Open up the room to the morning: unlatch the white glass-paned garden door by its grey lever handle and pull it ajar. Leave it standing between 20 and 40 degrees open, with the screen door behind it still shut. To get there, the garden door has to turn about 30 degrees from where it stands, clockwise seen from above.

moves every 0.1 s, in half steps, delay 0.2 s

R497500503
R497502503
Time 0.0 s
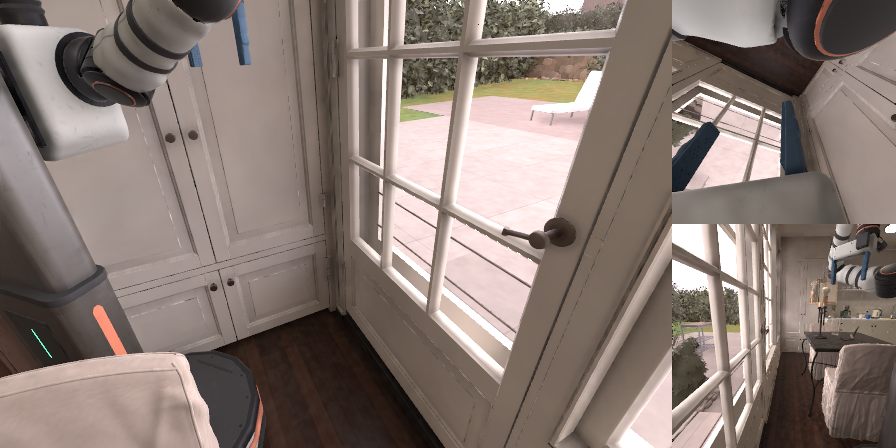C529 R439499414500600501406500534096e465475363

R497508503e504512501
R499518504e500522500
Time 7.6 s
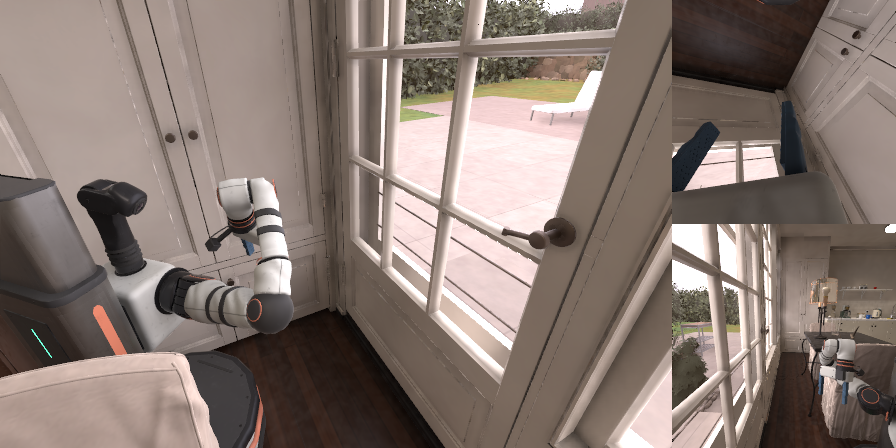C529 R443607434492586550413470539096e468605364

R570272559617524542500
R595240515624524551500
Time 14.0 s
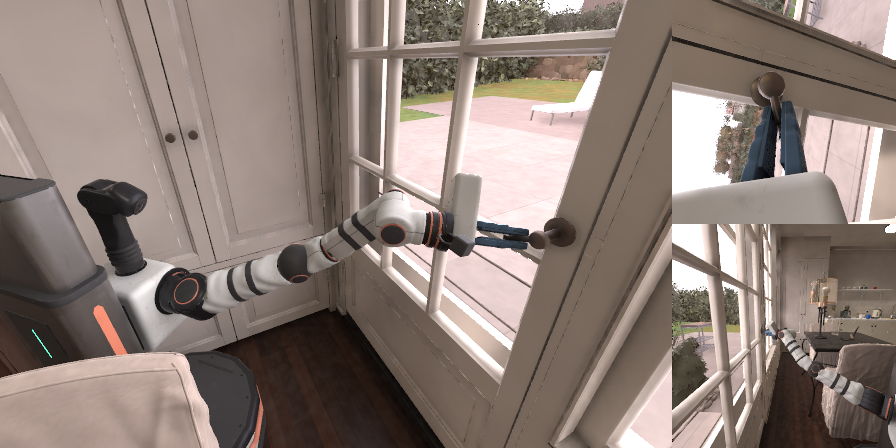C529 R579570361597511480480579442010e476601397

R498504499464502504500
R499504497466502505500
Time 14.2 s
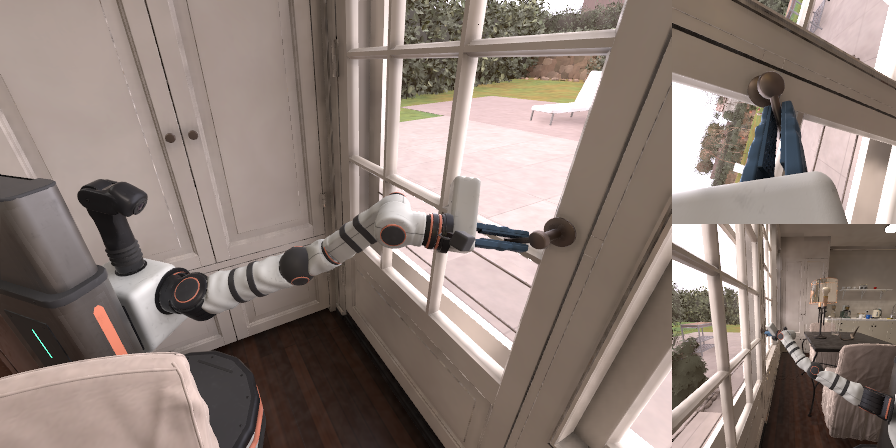C529 R579570360597510477478571434010e477603398

R501504498466500505500
R501502498468500506500
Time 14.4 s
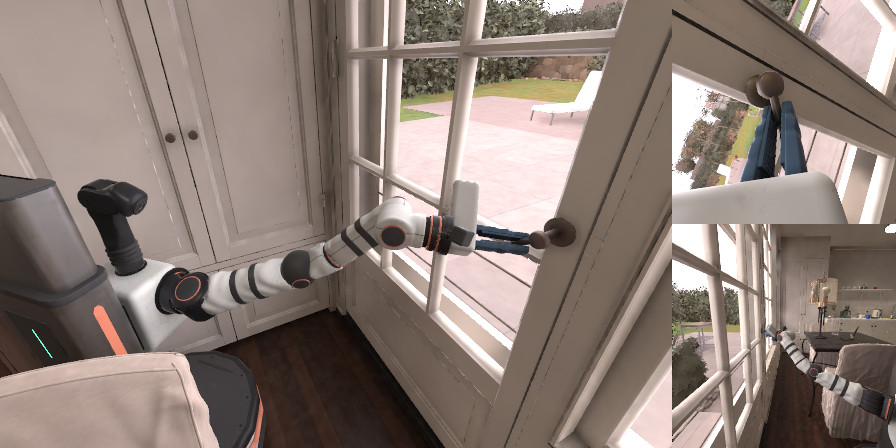C529 R580571359596509475475563427010e477604397

R500502500473498505500
R500500500480496503500
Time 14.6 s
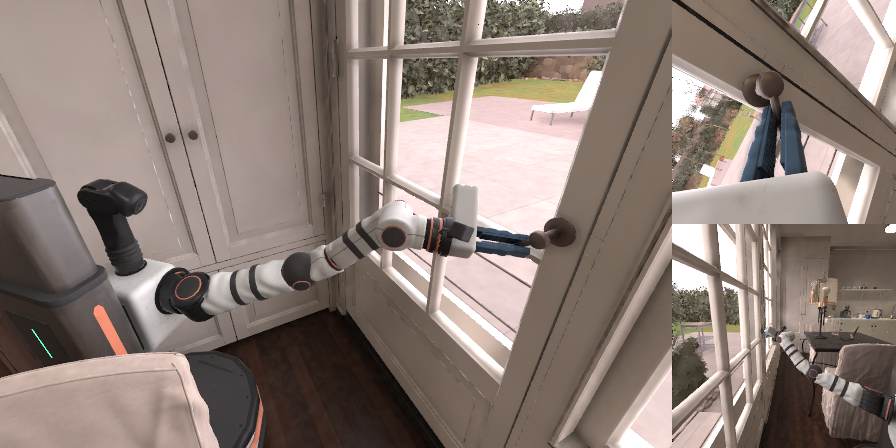C529 R580572359596508472473555421010e477606397

R499500502486498504500
R496500501490498503500
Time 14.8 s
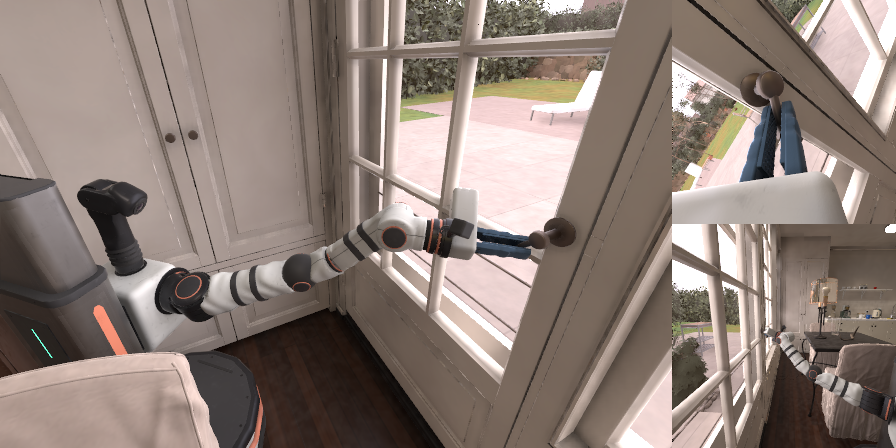C529 R580572358596507472472549418011e478606397

R491500501494498504500
R484500498495500509500
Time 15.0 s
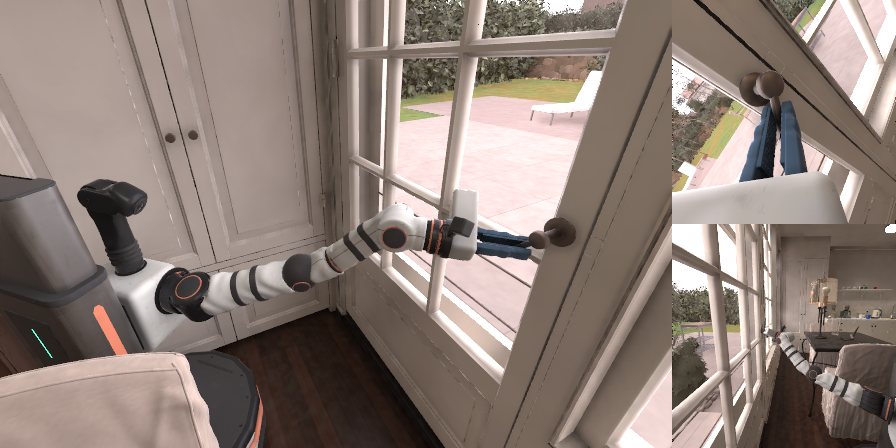C529 R580572358596507471472548417011e478607397

R476500496495502513500
R464500489497504516500
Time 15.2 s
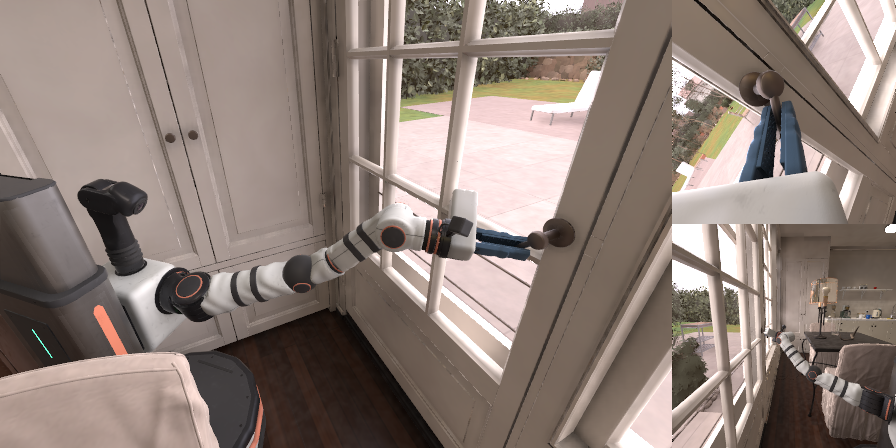C529 R578572357595509470469547417011e478607397

R450502484500506519500
R438502484508506520500
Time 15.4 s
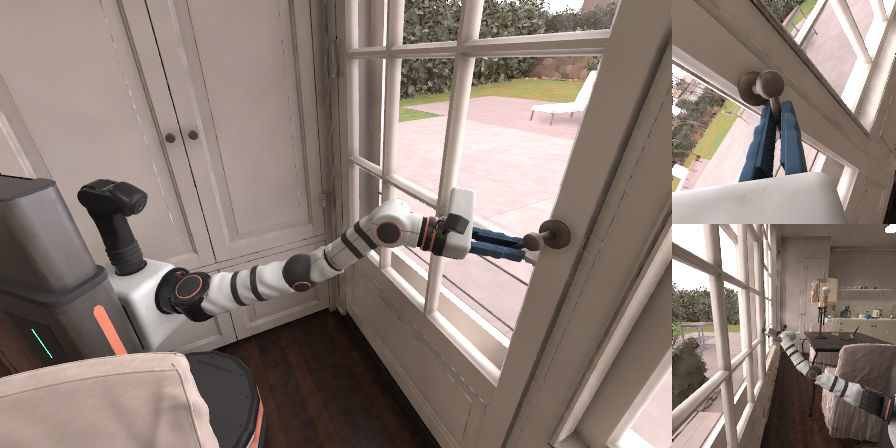C529 R575572356594514468465546419012e478607398

R429500483517506517500
R428500487522508514500
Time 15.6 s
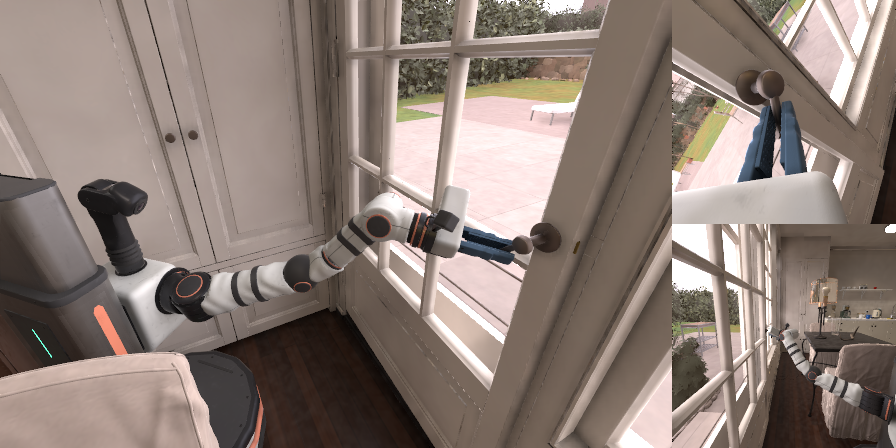C529 R568572354591522465459547422012e478607398

R431498490526508511500
R436498494527508508500
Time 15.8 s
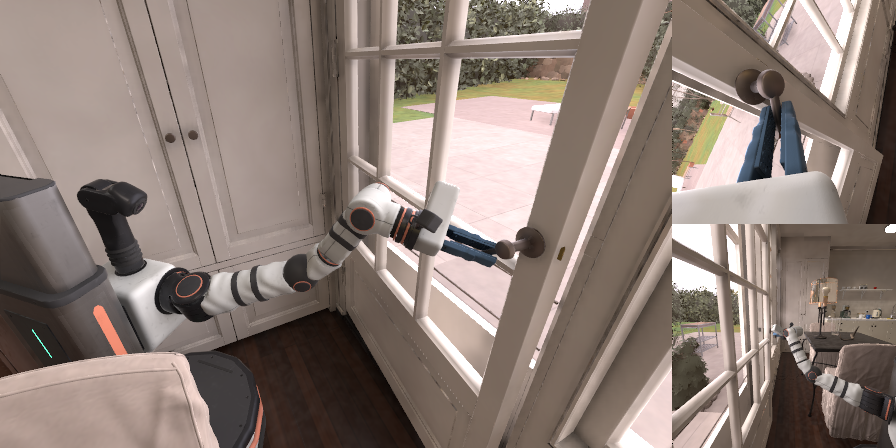C529 R559571352588530464453552429012e478607399

R438496495526510505500
R439496498526510505500
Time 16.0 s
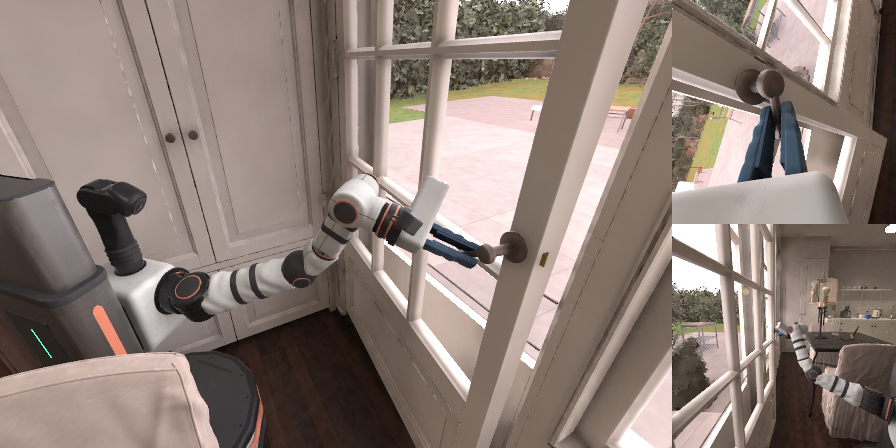C529 R552571351586536464449559437012e477605400

R437492499527510501500
R434490500526510499500
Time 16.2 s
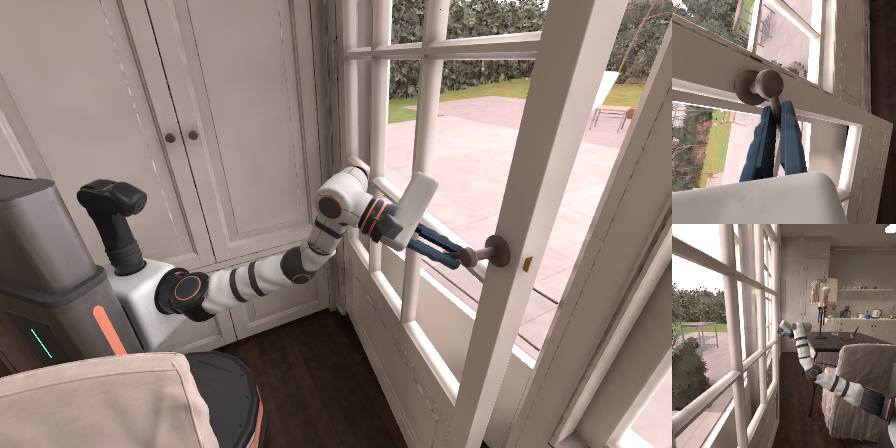C529 R545570350584541464445565447011e476602402

R430488500526512499500
R422488500524514498500
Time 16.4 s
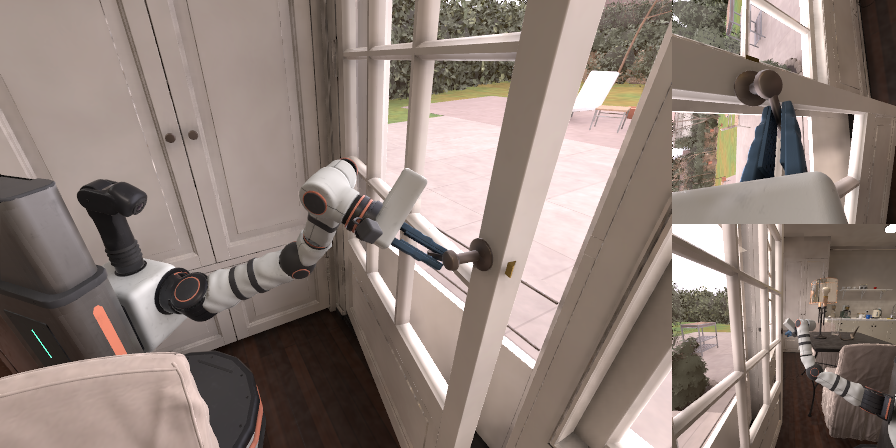C529 R538570350582545465443570457010e475600403

R415488500520516499500
R411490500511518500500
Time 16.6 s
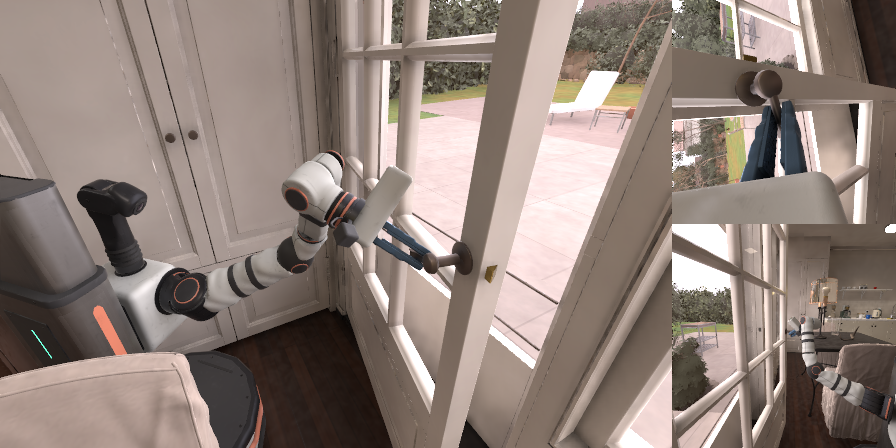C529 R529569349580548465441574468010e474597405

R411492500500518500500
R410494502496518501500
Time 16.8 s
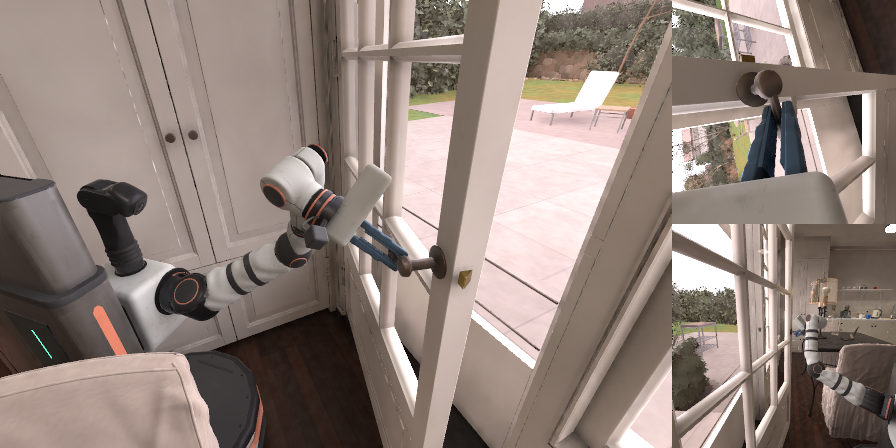C529 R519568348578551463439576476010e473595407

R409494504494520500500
R409494506494520500500
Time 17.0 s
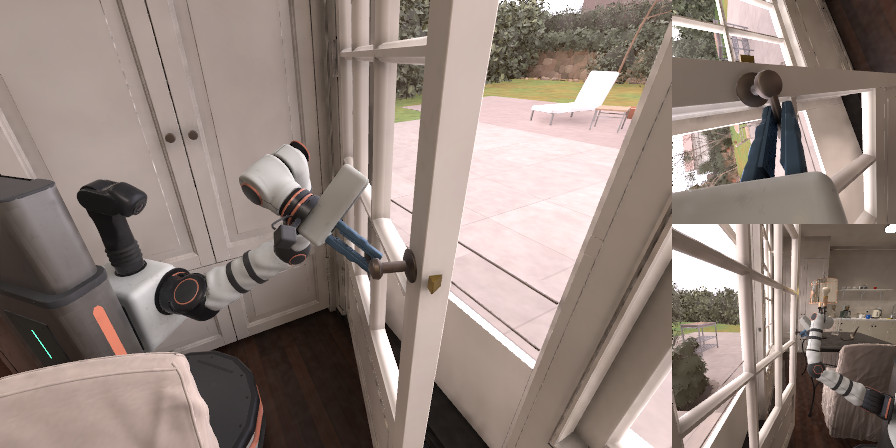C529 R510568347575551458437575479010e472594409

R412494509494518498500
R422494510496516499500
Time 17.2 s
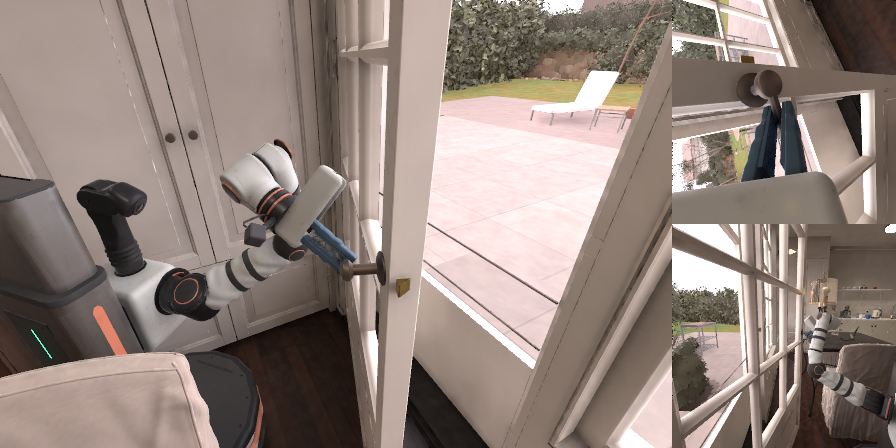C529 R499569347572551453436574482010e471593412

R434494513496514499500
R447494511496512499500
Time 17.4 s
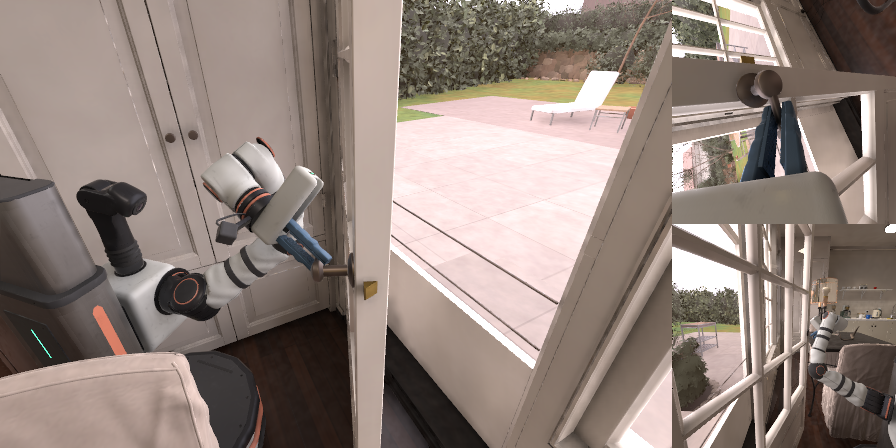C529 R490568348570551450435575485010e469591415

R458494511496510499500
R471494511496508499500
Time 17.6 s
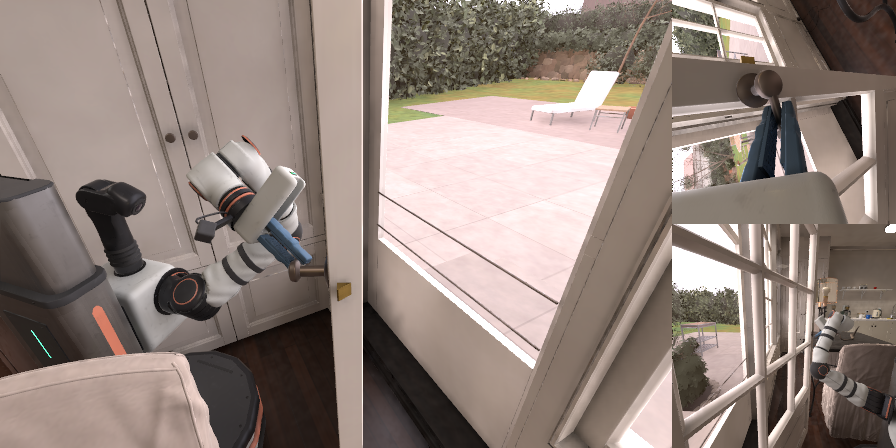C529 R484568348568551447435575488010e467589418

R480494510496508499500
R490494509
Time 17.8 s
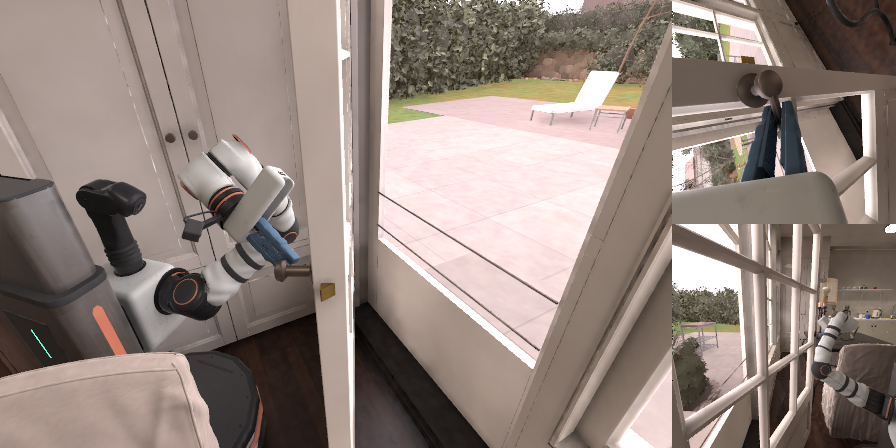C529 R480568349567550446435575489010e465588420

hold
hold
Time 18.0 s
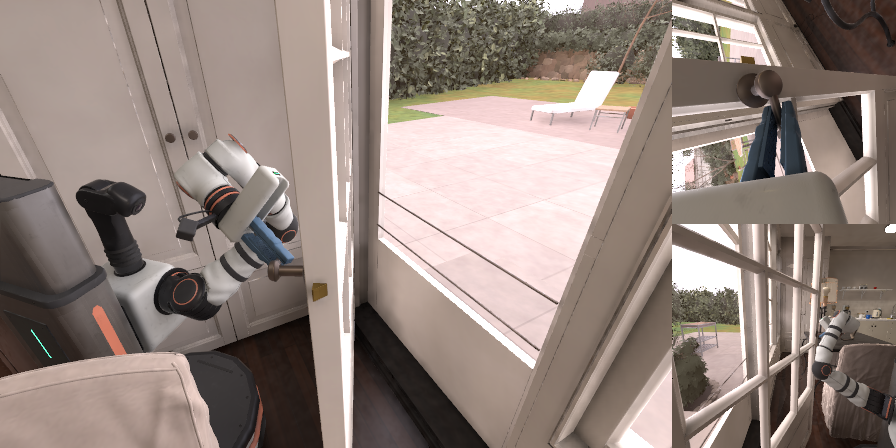C529 R479568349567550445435575489010e465587420

R499498504500500500500
hold
hold
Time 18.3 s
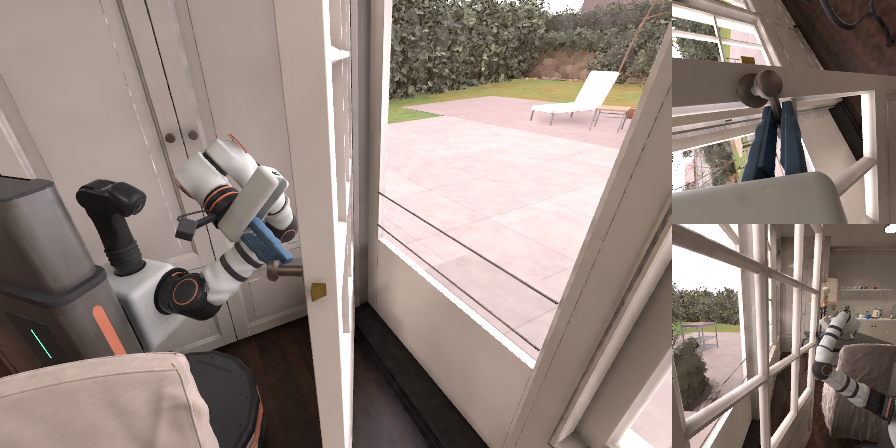C529 R479568349567550445435575489010e465587420

hold
hold
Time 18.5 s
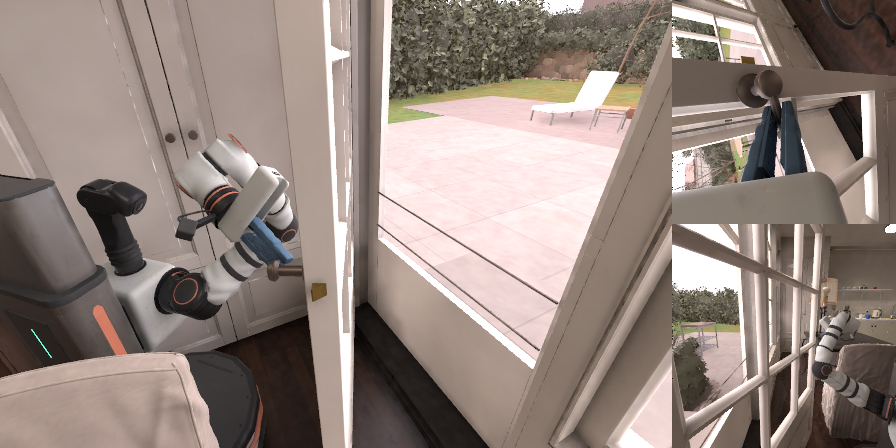C529 R479568349567550445434575489010e465587420

R499498502
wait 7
R497498501500500500530
hold
hold
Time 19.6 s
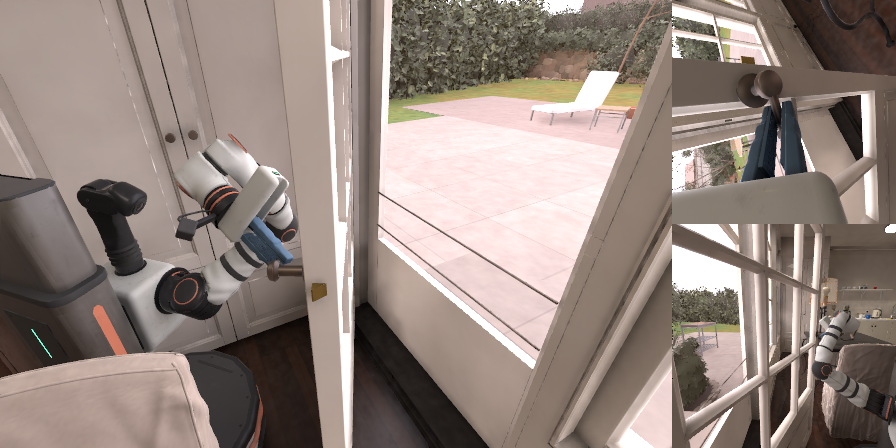C529 R479568349567550445434575489010e465587420

hold
R499500502
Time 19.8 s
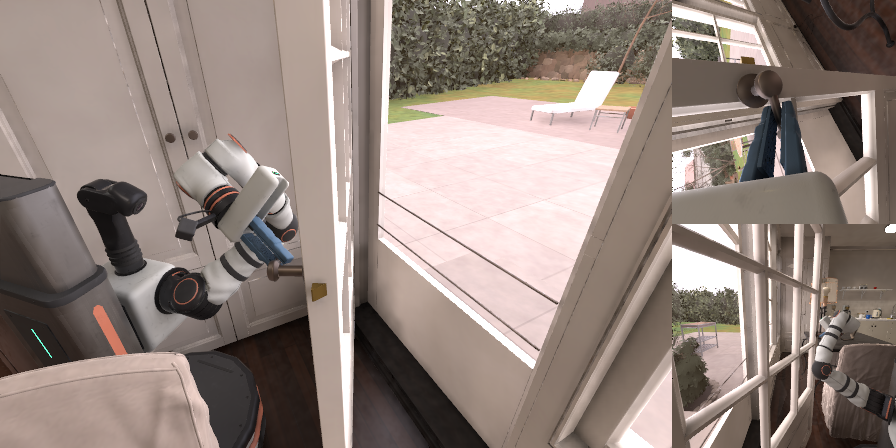C529 R479568349567550445435575489030e465587420

hold
R492498506498502499500
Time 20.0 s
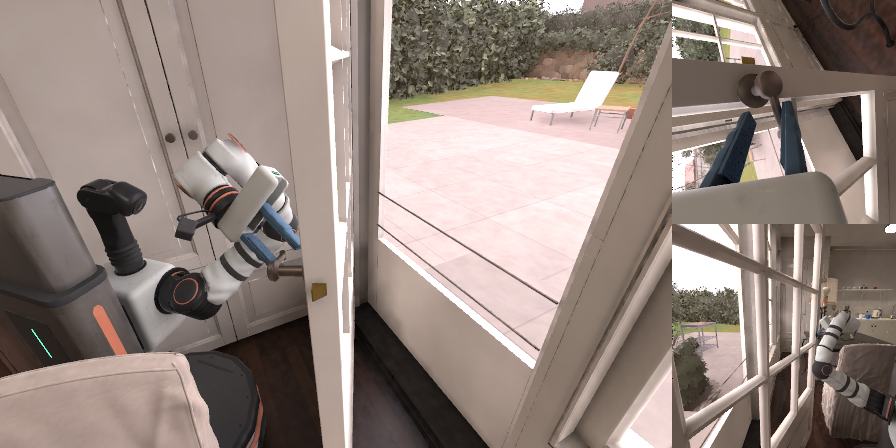C529 R479568349567551445434575489040e465587420

R480496514496504499500
R470488525496502499535
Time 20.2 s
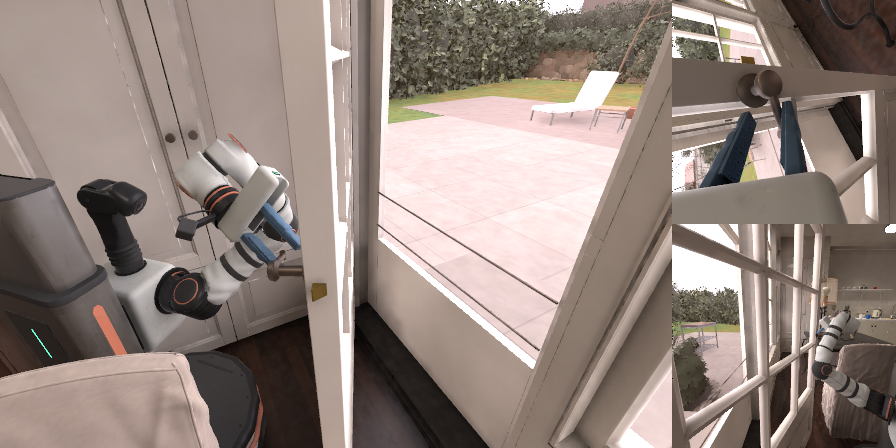C529 R478568349566550445434575489040e465587420

R461478531
R454474533
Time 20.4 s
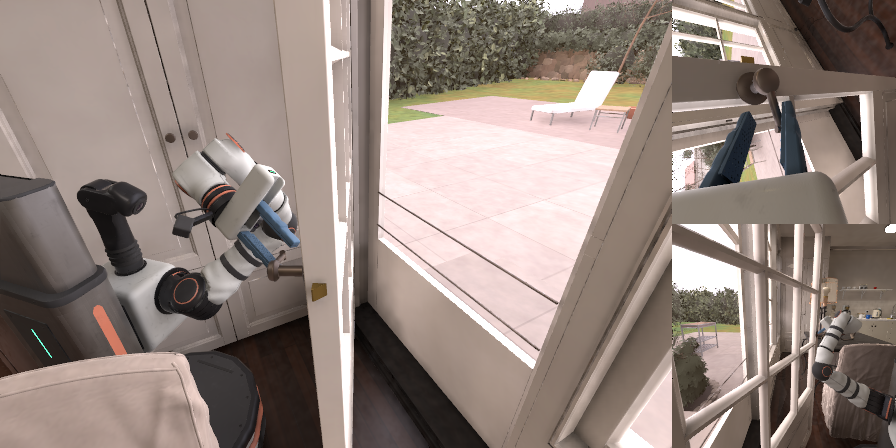C529 R475567352566549443435575489040e463586423

R450478533
R453482530
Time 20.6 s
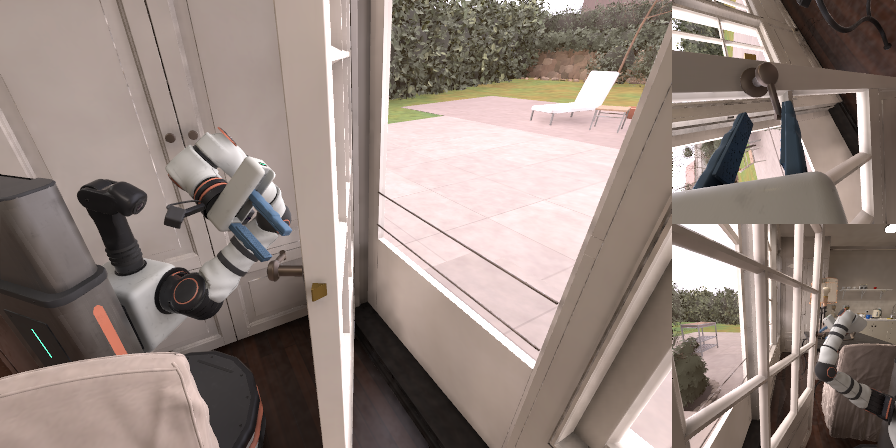C529 R471564355566549443435575488068e457583428

R464486523500502500500
R476492515
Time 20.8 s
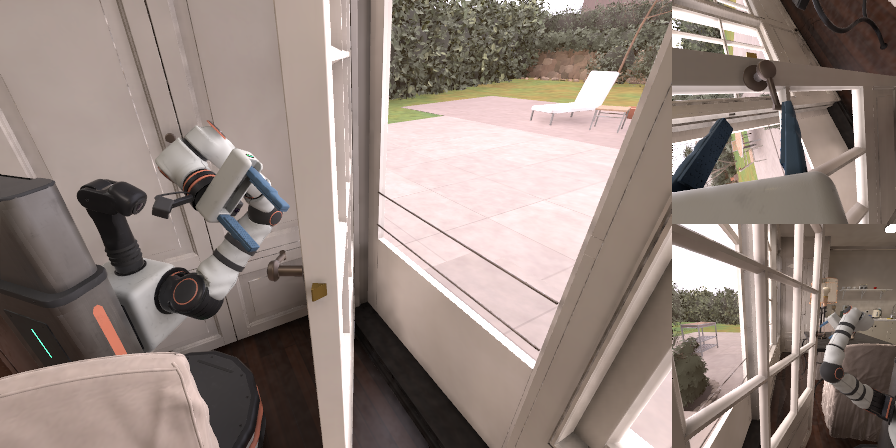C529 R465562359567549443435575488075e452581432

hold
hold
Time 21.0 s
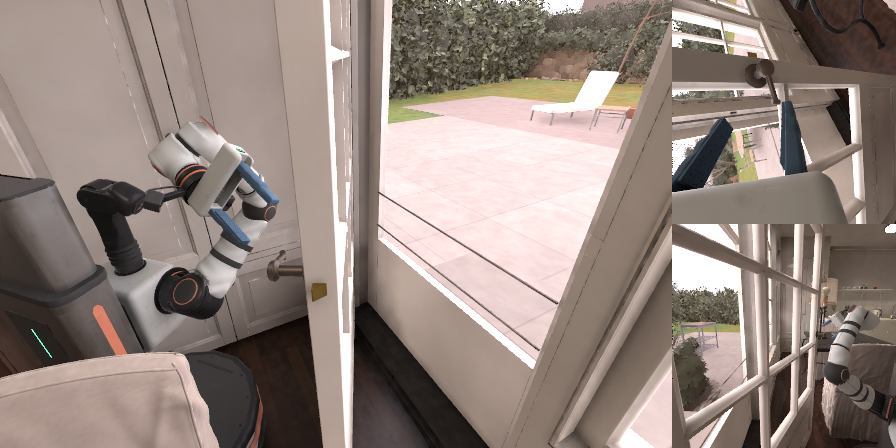C529 R463561360566548443435575489075e449580434

R497500501
hold
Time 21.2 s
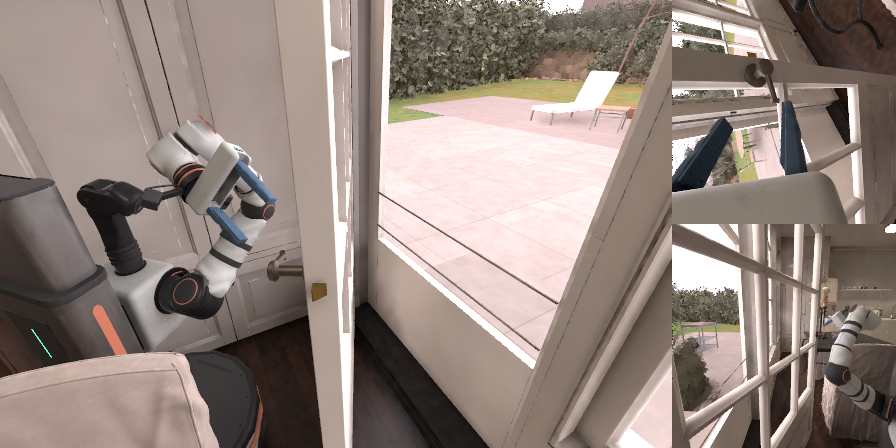C529 R462561360566549443435575489075e449580434

R497498501
hold
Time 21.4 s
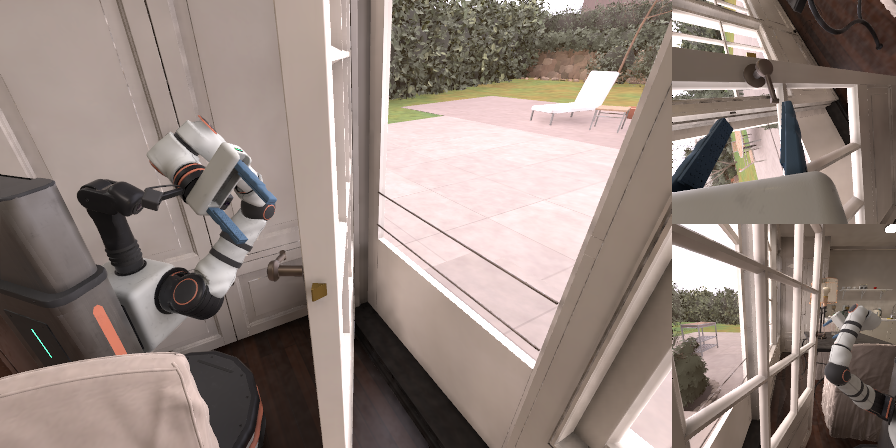C529 R462561361566549443435575489075e449580434

hold
hold
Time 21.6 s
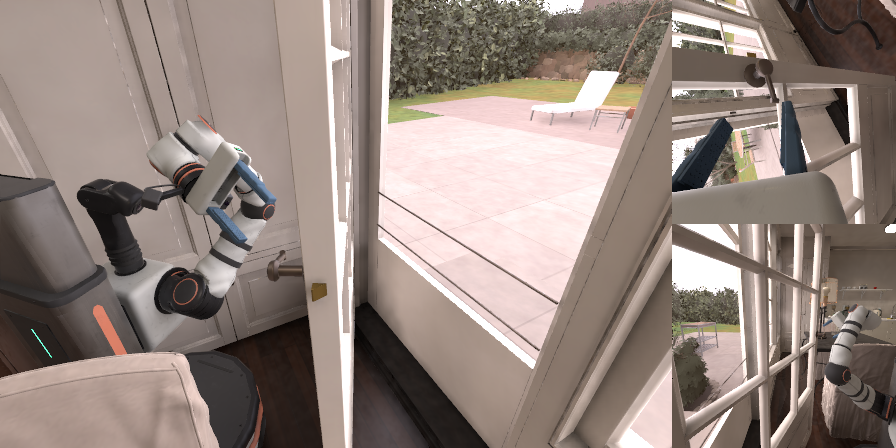C529 R462561361566549443435575489075e449580434

hold
hold
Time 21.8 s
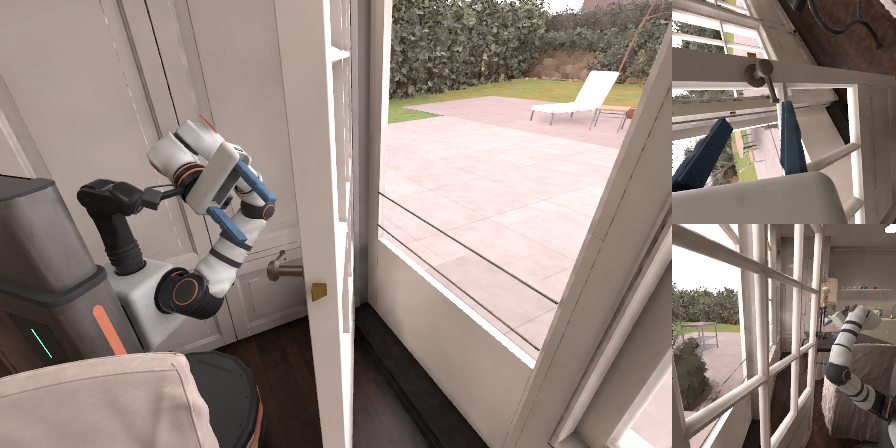C529 R462561361566549443435575489075e449580434

hold
hold
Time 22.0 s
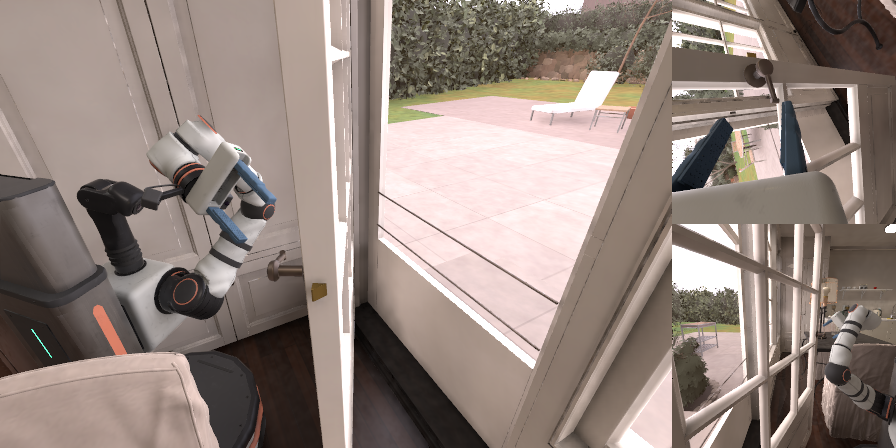C529 R462561361566549443435575489075e449580434

hold
hold
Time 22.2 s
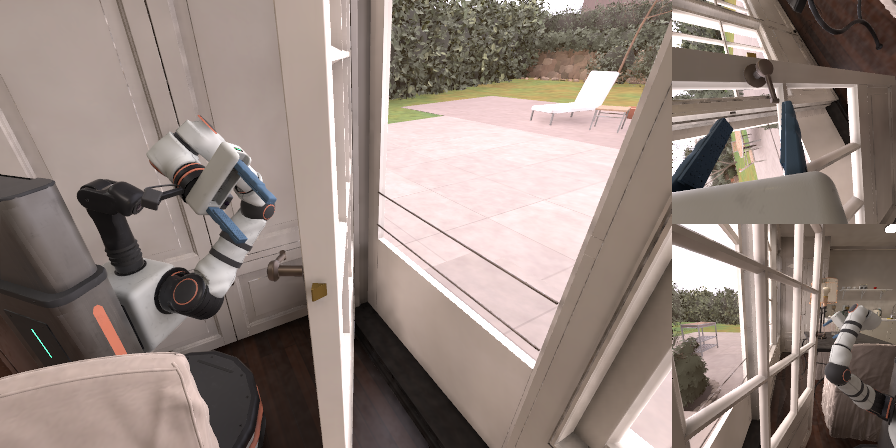C529 R462561361566549443435575489075e449580434

done
